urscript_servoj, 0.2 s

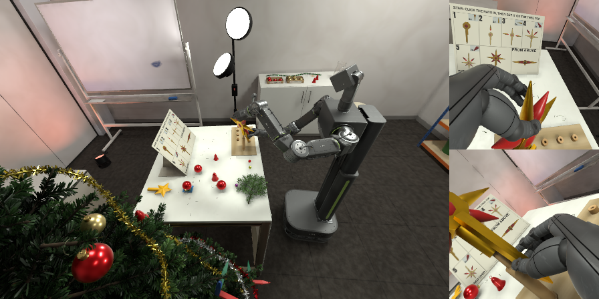R joints 32 11 -48 108 -32 -60 141, 600 23 1114, 73 68 -8, 68 -73 0, 9, tips 13 33 105, 19 55 107, 3 54 107, -9 34 91, -21 42 88. L joints 95 32 -63 80 76 -70 84, 648 66 1302, 10 -74 -66, -95 -27 16, 28, tips 13 -19 104, 20 -59 105, 5 -60 105, -8 -34 53, -18 -33 48. Torso joints 787. Base. Camera 533 1069 1916, 17 -73 -66, -98 -17 -7
servoj([0.5639, 0.1886, -0.8354, 1.8776, -0.5499, -1.0514, 2.4582]) # right
rq_move(227) # right
set_thumb([0.013, 0.033, 0.105]) # right
set_index([0.019, 0.055, 0.107]) # right
set_middle([0.003, 0.054, 0.107]) # right
set_ring([-0.009, 0.034, 0.091]) # right
set_little([-0.021, 0.042, 0.088]) # right
servoj([1.6520, 0.5547, -1.0993, 1.3994, 1.3257, -1.2137, 1.4659]) # left
rq_move(166) # left
set_thumb([0.013, -0.019, 0.104]) # left
set_index([0.020, -0.059, 0.105]) # left
set_middle([0.005, -0.060, 0.105]) # left
set_ring([-0.008, -0.034, 0.053]) # left
set_little([-0.018, -0.033, 0.048]) # left
set_torso([0.787])
set_base([0.000, 0.000, 0.0000])

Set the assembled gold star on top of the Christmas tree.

servoj([0.5645, 0.1877, -0.8354, 1.8764, -0.5501, -1.0511, 2.4584]) # right
rq_move(255) # right
set_thumb([0.014, 0.051, 0.098]) # right
set_index([0.018, 0.046, 0.105]) # right
set_middle([0.003, 0.045, 0.103]) # right
set_ring([-0.008, 0.034, 0.091]) # right
set_little([-0.021, 0.043, 0.089]) # right
servoj([1.6515, 0.5553, -1.0991, 1.4000, 1.3256, -1.2128, 1.4662]) # left
set_ring([-0.008, -0.034, 0.055]) # left
set_little([-0.018, -0.033, 0.051]) # left
set_base([0.000, 0.000, -0.0001])
